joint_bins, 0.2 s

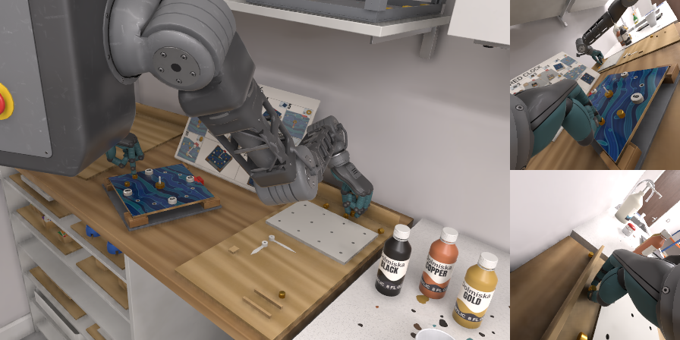R joints 27 23 -5 61 -13 -99 107, 517 -529 925, 0 0 -100, -44 -90 0, 1, tips 15 35 124, 16 59 125, 7 43 72, -10 41 64. L joints 46 43 -78 85 118 -33 -75, 501 78 956, 7 -32 -94, -19 92 -33, 0, tips 21 -44 80, 18 -47 124, 7 -44 74, -10 -40 66. Torso joints 622. Base. Camera -503 -438 1522, 88 15 -45, 20 -98 6

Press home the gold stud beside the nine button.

128 128 128 128 128 128 128 0 128 128 128 128 127 128 128 128 126 128 128 126 128 128 128 128 128 128 128 0 128 128 128 128 128 128 128 128 128 128 128 128 128 128 128 128
